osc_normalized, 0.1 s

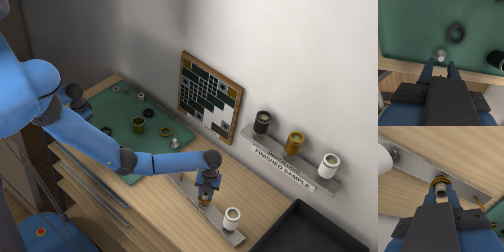R 499 -571 92, 0 0 -100, -52 86 0, 30. L 394 56 93, 15 0 -99, -1 -100 0, 38. Base. Camera -368 -1125 1573, 54 42 -73, 68 -73 8

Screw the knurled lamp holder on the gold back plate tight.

[0.000, 0.000, 0.000, 0.000, 0.000, 0.000, 0.61, 0.000, 0.000, 0.000, 0.000, 0.000, 0.000, 0.20, 0.000, 0.000, 0.000]
